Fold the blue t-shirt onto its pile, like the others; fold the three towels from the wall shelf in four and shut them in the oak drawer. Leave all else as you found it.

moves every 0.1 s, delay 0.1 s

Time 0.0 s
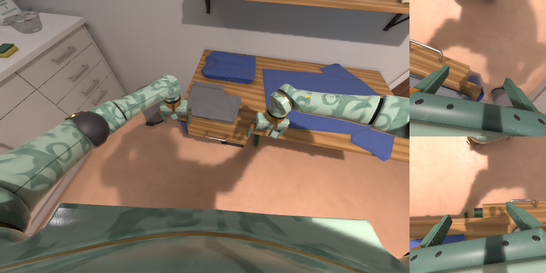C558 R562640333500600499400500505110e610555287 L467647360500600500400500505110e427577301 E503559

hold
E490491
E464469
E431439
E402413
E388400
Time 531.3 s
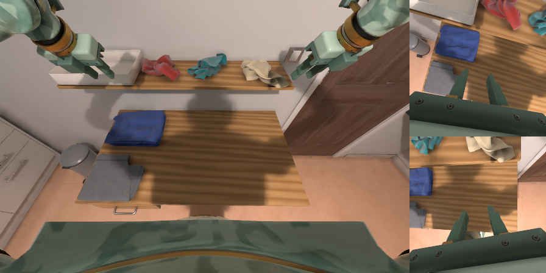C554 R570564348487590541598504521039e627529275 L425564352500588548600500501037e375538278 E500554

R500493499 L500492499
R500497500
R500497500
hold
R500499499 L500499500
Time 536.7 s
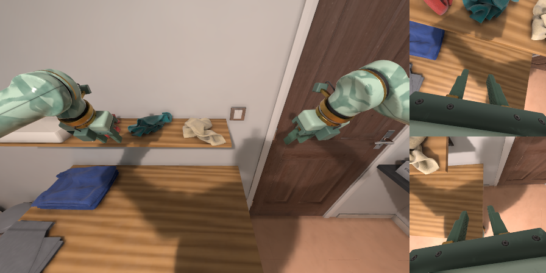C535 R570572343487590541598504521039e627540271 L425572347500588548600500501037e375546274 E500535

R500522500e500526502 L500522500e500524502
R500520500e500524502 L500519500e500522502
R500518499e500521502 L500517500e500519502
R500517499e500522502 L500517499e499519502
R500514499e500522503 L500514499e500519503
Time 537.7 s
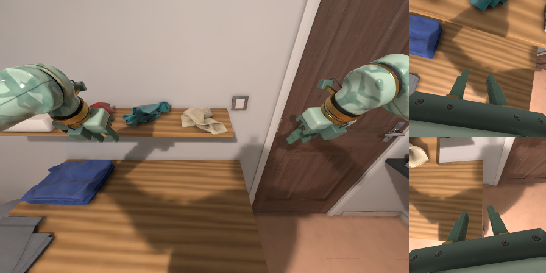C535 R570570341487590541598504522039e627542271 L425570344500588548600500501037e375547273 E500535

hold
R485500511501502500500 L517497513504503500503
R471499520503503499503 L534494526508506499504
R466499526504503499500 L540493532510506499500
R466498526504504499500 L540493532510506499500
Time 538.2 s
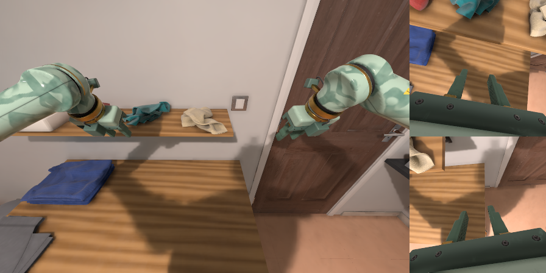C535 R562570346489589544598503519042e623542277 L434568352503584554600499496041e379548279 E500535

R466498523504504499500 L540492530511507499500
R466497522504503500500 L541492529511507499500
R466498523504503500500 L541492529511507499503
R466499525504504499500 L540493531510506499500
R472503525504504499500 L532499536508504499500
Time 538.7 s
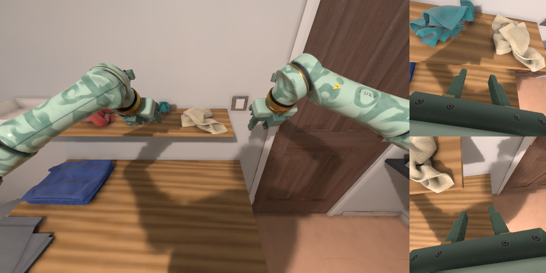C535 R543569360493586550599501512042e607541292 L456564368511573568599500483044e393552292 E500535

R477507523503503500500 L524505542505502499500
R480509523502503501500e477500512 L520507544504500499500
R481510523502503500500e475498512 L519507545504500499500
R481509524502503500500e474499511 L519508545504500499500
R481509524502503500500e473498510 L519508545504500499500
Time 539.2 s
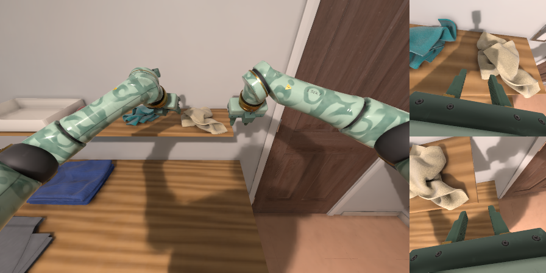C535 R531573373497584554600500506042e592540301 L468567391514567572598500481044e411555302 E500535

R480509523503503501500e473498509 L519507545504500500500
R482509521503503501500e472502509 L518507541504500500500
R490505513 L511503525
R497502504501501500500 L503501508
hold
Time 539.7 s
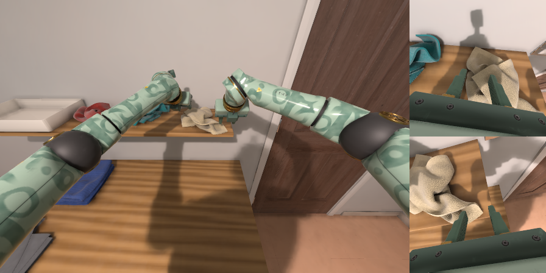C535 R523578383499583556600500501042e578540305 L476571410515564575598500481044e433551307 E500535

L500499499
hold
hold
hold
hold
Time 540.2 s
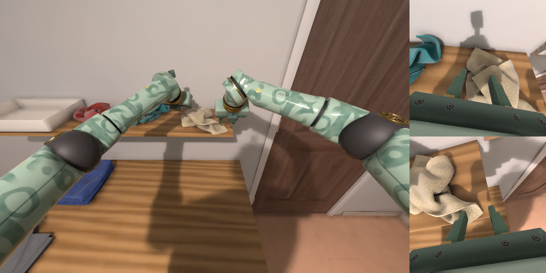C535 R523578383499582557600500501042e578541305 L477571410515564576598500481044e433551307 E500535

R499510500 L500508503
R499519501e500504500 L501515508
R500515501 L502512507
R500504500
hold
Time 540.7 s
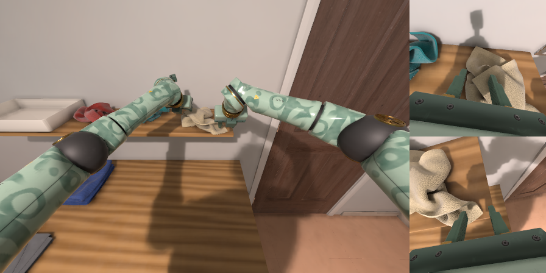C535 R523583383500582557600500501042e578542305 L477576413515564576598500481044e437552307 E500535

hold
hold
hold
L500500500
L500500500
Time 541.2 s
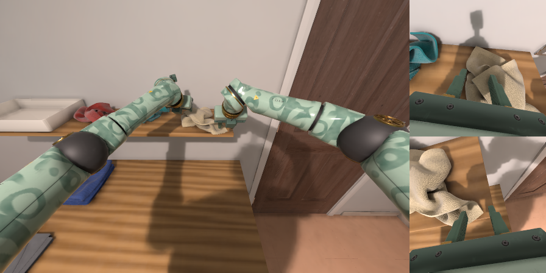C535 R522584383499582557600500501042e578542306 L477576413515564576598500481044e437552307 E500535

hold
hold
R501504499 L500504499
R500509499 L500509499
R500511500 L500511499
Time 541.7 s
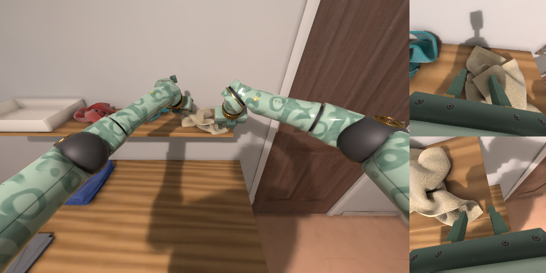C535 R523585383499582557600500501042e578542306 L477577413515564576598500481044e437553307 E500535

R500511500 L500511499
L500506500
R500501499
hold
hold
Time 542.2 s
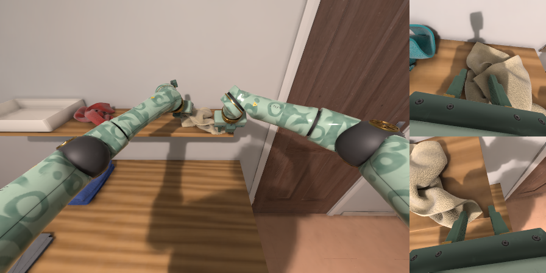C535 R523588383499582557600500501042e578545306 L477581413515564576598500481044e437555307 E500535

R500502500 L500500499
R500504500500500500494 L500501499500500500492
R499503499 L501501499
R498503500499500499493 L503500500500500500493
R498503500 L503500500
R498503500500500500490 L503500500500500500490
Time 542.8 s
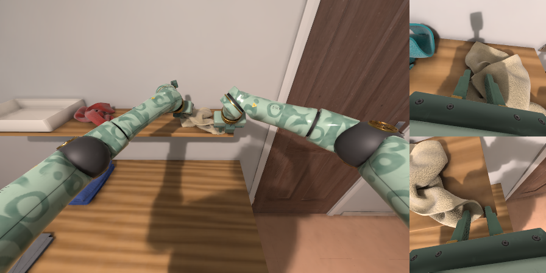C535 R522589384499582557600500501029e578545306 L478581413515564576598500481029e437555307 E500535

R497503500500500500490 L503500499500500500490
R497503500499500499494 L503499499500500500493
R496503500 L502500500
R497503500500500500494 L502500500500500500495
R497503500 L503500500
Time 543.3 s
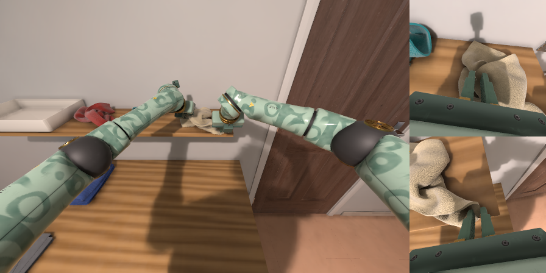C535 R521589384500582557600500501013e576545306 L479581413515564576598500481013e438555307 E500535

R497503500499500500495 L504500499500500500495
R496503500 L504500499
R496503500 L502500500
L501500500
R499500499 L501497500
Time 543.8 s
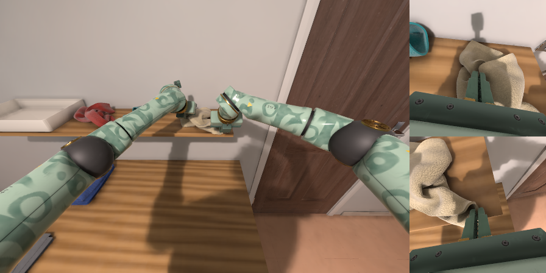C535 R519589384499583556600500501004e575545307 L481581412515564576598500481002e439555307 E500535

R500483499 L500481499
R501466500 L500466497
R501472499 L500474496
R500489498 L500490498
L500499500
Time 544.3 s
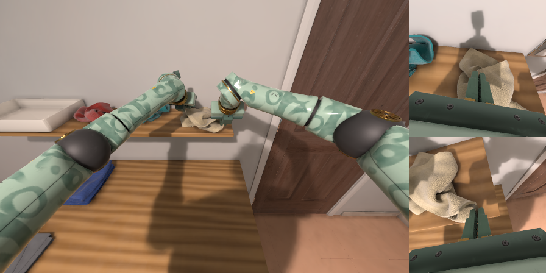C535 R519579383499583556600500501004e575539306 L481571412515564576598500481002e439550308 E500535

hold
hold
hold
L499499498
R500499499
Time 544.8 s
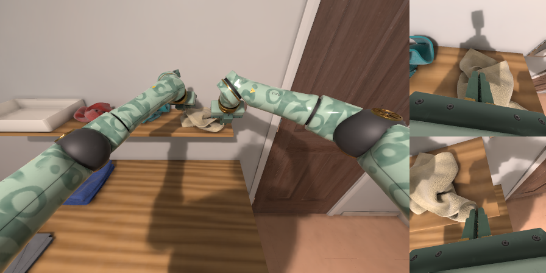C535 R519579383499583556600500501004e575539306 L481571412515564576598500481002e439550308 E500535

L500500499
hold
hold
hold
R502488496500494497500 L498490490497495497500
R504477492500489494500 L496480480495490493500
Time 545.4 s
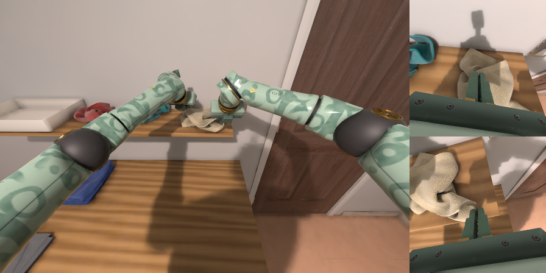C535 R519579383499583556600500501004e575539306 L481571411515564576598500481002e438551308 E500535

R505471490499487493500 L495475475494488491500
R505471490499486492500 L495476475494488491500
R505472491499486492500 L495476477493488492500
R506473492499486493500 L495476477493487491500
R505472491499486493500 L496476477494487491500
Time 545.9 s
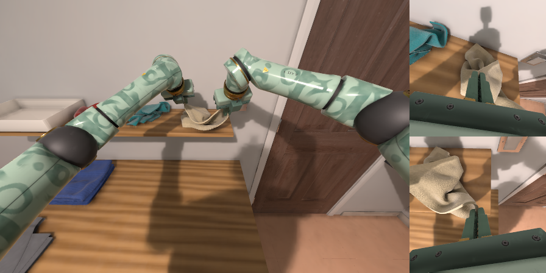C535 R522565379497584555596487525004e580529304 L479560400510569571599484502002e432548307 E500535

R505472490499486493500 L496476476494488492500e494485500
R505472491499487492500 L495476475493488492500
R505474491499487493500 L495478476493488491500
R503482486498487493500 L496485475494486491500
R502491481497487493500 L496493473494485492500
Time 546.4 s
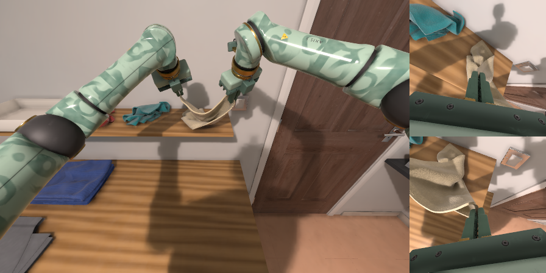C535 R525550374494585552584476548004e582520301 L476547387506576565592470526002e428541307 E500535

R501497479497487493500 L496497473494484493500
R501497479497487493500 L496498473493484493500
R501497479497487493500 L497498472493484493500
R501496479497487493500 L496497472493484492500
R502496479497487494500 L497498472494485492500
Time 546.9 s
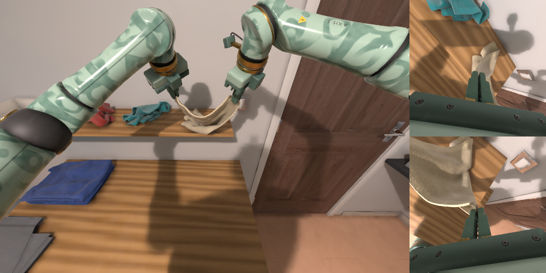C535 R525547364494588546566469568004e586515297 L474545373499582558575462554002e424538306 E500535

R502496479497487494500 L497498472494485492500
R501497479497487493500 L497498472493484492500
R501497480496487493500 L496497472493484493500
R501496479496487493500 L496497472493484493500
R502496479497487493500 L497497472493484492500
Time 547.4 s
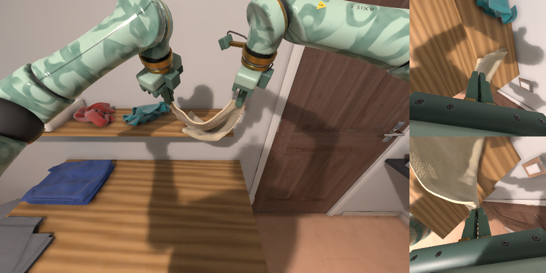C535 R526545353494592540543466584004e590511294 L473544358497588548551460576002e417529303 E500535

R502496479497487493500 L497498472493484492500
R502496479497488493500 L497498472493484493500
R502496479497488493500 L497498472494484493500e490485491
R501497479497487494500 L498497472494485492500
R501496480497487494500 L498497472494485492500
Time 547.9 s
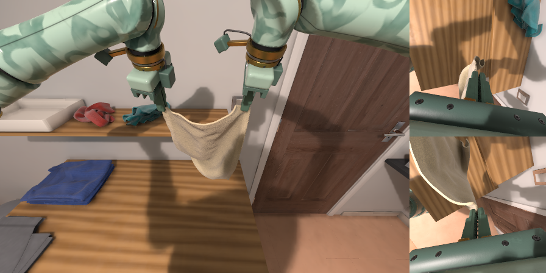C535 R527544342497594534518467593004e592506291 L471543344497593537520464591002e411519298 E500535

R502496481497488494500 L498497474494485493500
R501498488498493496500 L499499484496491496500
R501499496499497498500 L499499494
hold
R500500500
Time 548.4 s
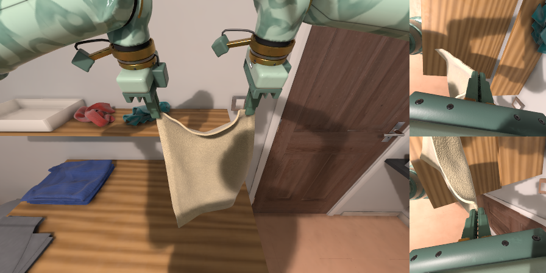C535 R528542334500595530499470595004e593503289 L470542333500595530499470595002e406514294 E500535

hold
hold
hold
hold
hold
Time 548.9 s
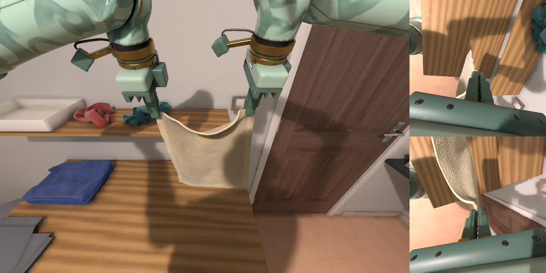C535 R528542334500596530499470596004e593503288 L470542333500595530499470595002e406514294 E500535

hold
hold
hold
hold
hold
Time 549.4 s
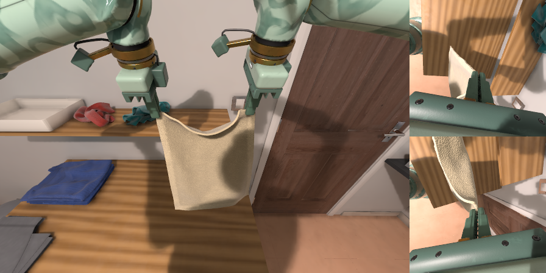C535 R528542334500596530499470596004e593503288 L470542333500595530499470595002e406514294 E500535

hold
hold
hold
hold
hold
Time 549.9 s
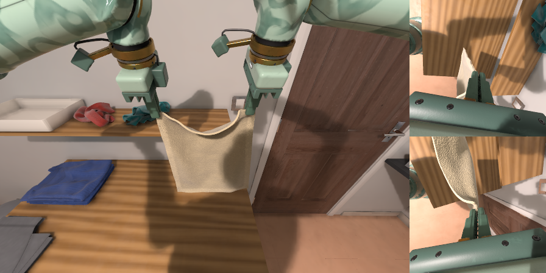C535 R528542334500596530499470596004e593503288 L470542333500595530499470595002e406514294 E500535

hold
hold
hold
hold
hold
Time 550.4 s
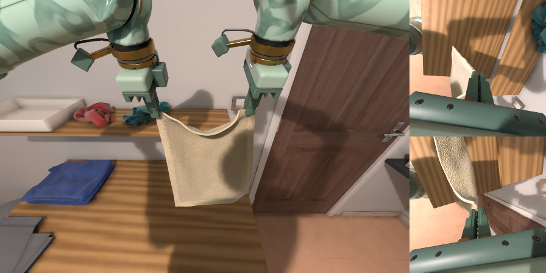C535 R528542334500596530499470596004e593503288 L470542333500595530499470595002e406514294 E500535

hold
hold
hold
hold
hold
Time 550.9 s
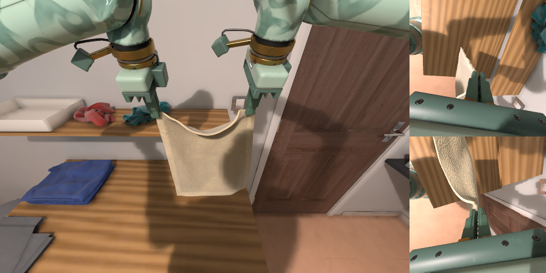C535 R528542334500596530499470596004e593503288 L470542333500595530499470595002e406514294 E500535

hold
hold
hold
hold
hold
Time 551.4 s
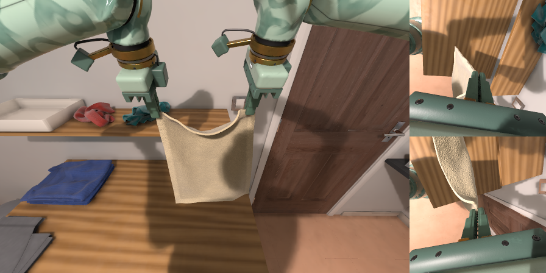C535 R528542334500596530499470596004e593503288 L470542333500595530499470595002e406514294 E500535

hold
hold
hold
hold
hold
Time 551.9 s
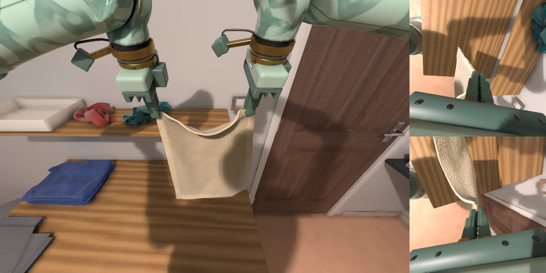C535 R528542334500596530499470596004e593503288 L470542333500595530499470595002e406514294 E500535

hold
hold
hold
hold
hold
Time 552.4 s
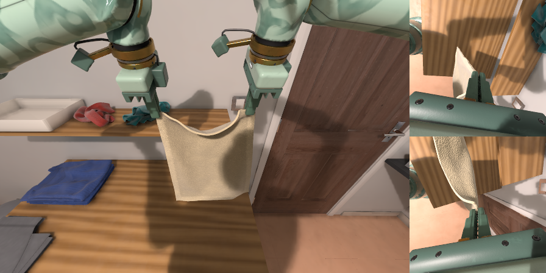C535 R528542334500596530499470596004e593503288 L470542333500595530499470595002e406514294 E500535

hold
hold
hold
hold
hold
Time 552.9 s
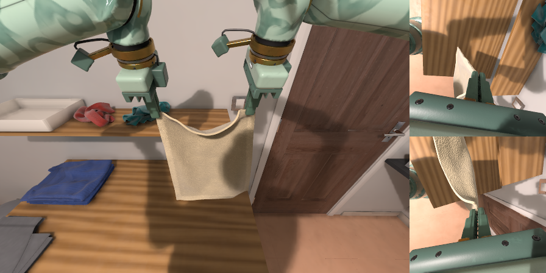C535 R528542334500596530499470596004e593503288 L470542333500595530499470595002e406514294 E500535

hold
R503497492496499503500 L498498492496500496500
R506495484493499506500 L495496484493501491500
R507494480492499507500 L494495480492501490500
R507494479491499507500 L493495479492501490500
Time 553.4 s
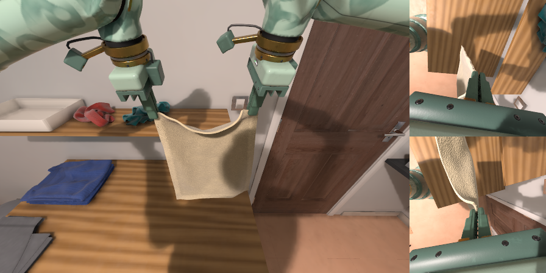C535 R529541331495597525500475597004e596504287 L469542330506597525498475597002e403515292 E500535

R507494480491498507500 L494495480491501490500
R507496482491498507500 L494495482492502491500
R504497489 L496497489495501495500
R502499496498500501500 L499499496
hold
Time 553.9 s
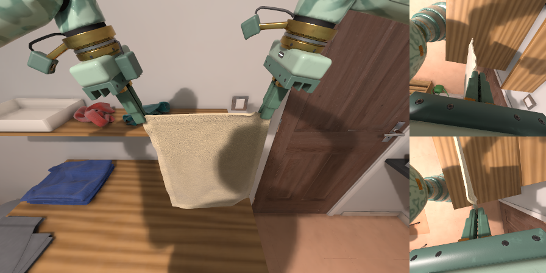C535 R532539322483598511500489599004e603508285 L466539321522597512498488599002e395518288 E500535

hold
hold
hold
R500499499
B500504500
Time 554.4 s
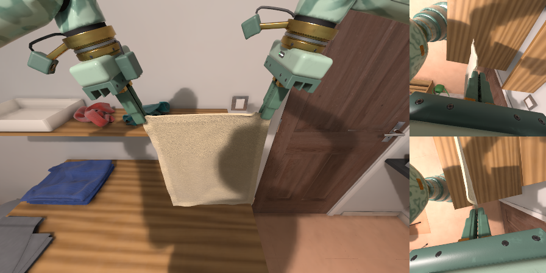C535 R532539322483598511500489599004e603508285 L466540321522597512497489599002e395518288 E500535

B499511500
B498519500
B498526500
B497532500
B496537500
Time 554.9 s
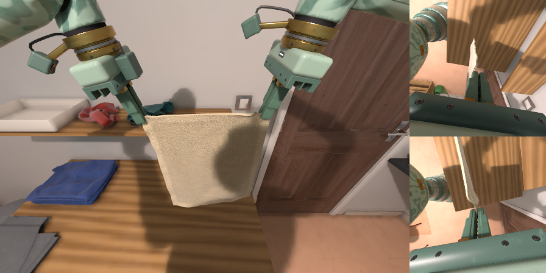C535 R532539322483598511500489599004e602508285 L466539321522597512497488599002e394518288 E500535

B496543500
B496547499
B496549499
B496550500
B496551500
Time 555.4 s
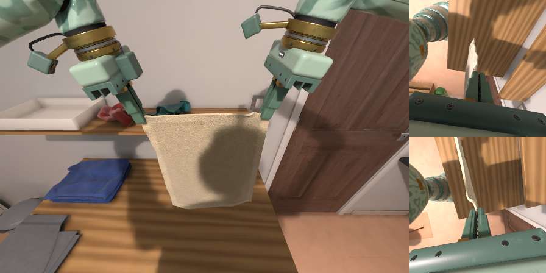C535 R532539322483598511500489599004e603508285 L466540321522597512497488599002e395518288 E500535

B496550500
B495548500
B496545500
B497540499
B497535499
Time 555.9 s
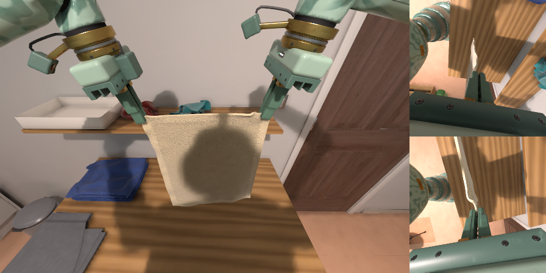C535 R532539322483598511500489599004e603508285 L466540321522597512497488599002e395518288 E500535

B497529500
B498522500
B499515500
B499508500
hold
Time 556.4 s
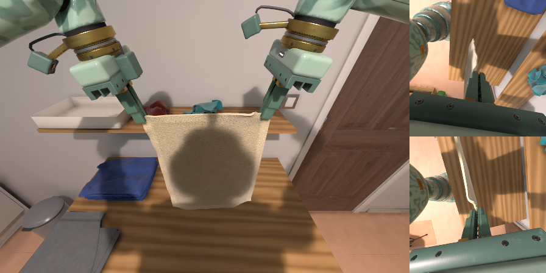C535 R532539322483598511500489599004e604508285 L466540321522597512497488599002e395518288 E500535

hold
hold
hold
hold
hold
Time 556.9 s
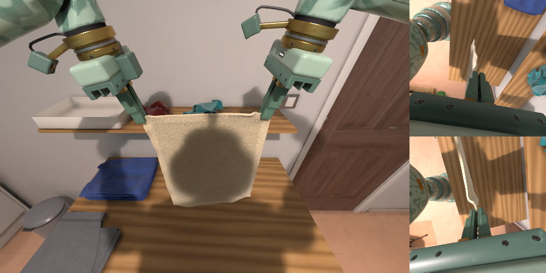C535 R532539322483598511500489599004e603508285 L466540321522597512497488599002e395518288 E500535

hold
L501500499
R500503500e500504501 L500504500e499501499
R500510500e500511502 L499510500e498505498
R500517500e501517502 L499516500e498511498
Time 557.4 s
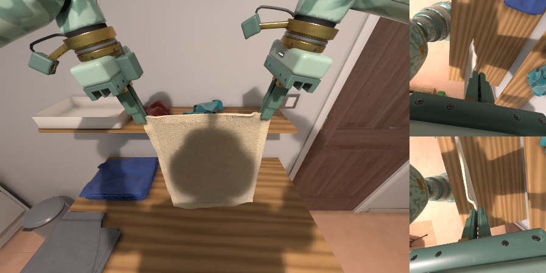C535 R532539322483598511500489599004e603508285 L466540321522597512497488599002e395517288 E500535

R500521500e501522503 L500521500e498516500
R501525500e502525504 L500525500e497520501
R501526500e503525504 L500526500e497521501
R500523500e502523504 L500523500e498519502
R500520500e501521504 L499521500e498518502
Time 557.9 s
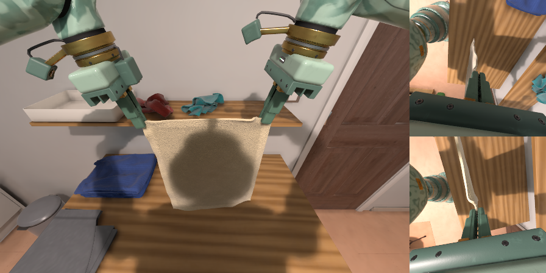C535 R532541320483598511500489599004e604509284 L466541319522597512497488599002e393516285 E500535

R500518499e501520503 L499518499e499517502
R500520499e501522504 L500520499499500500500e499519502
R500521499499500500500e501523504 L500521500e499519503
R501522500e502523505 L499521500e498520503
R501521500e502521505 L499520499e498519503
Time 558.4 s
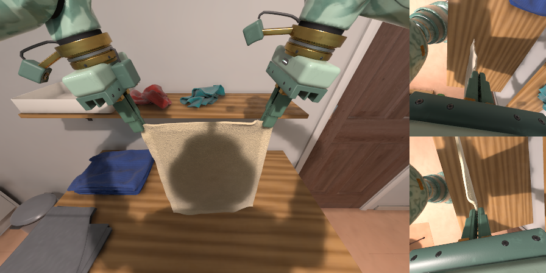C535 R532541316483598511500489599004e605510283 L466541316522597511498489599002e392515283 E500535

R500517499e501518504 L500517499e498516502
R500516498e501518504 L500517499e499516502
R500518499e501520504 L500518499e499517503
R500519499e501521505 L500518499e498518503
R501516499e501520505 L499515499e499516502
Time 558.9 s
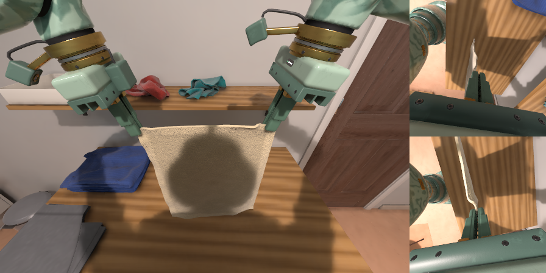C535 R532540313483598510500489599004e605510282 L466541312522597511498489599002e391514281 E500535

R501509498e501514503 L499510498e499511501
R500503497501500500500e500506501 L500504498501500500500
L500500498
hold
hold
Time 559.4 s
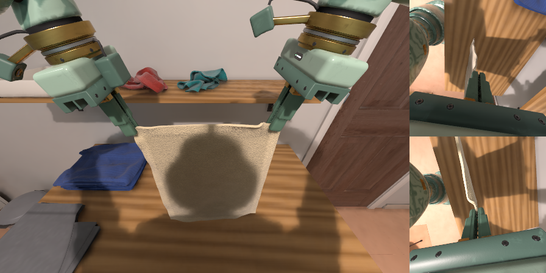C535 R532538309483598511500488599004e606509280 L466539309522597512498488599002e391512279 E500535

hold
hold
hold
E500506
E500526
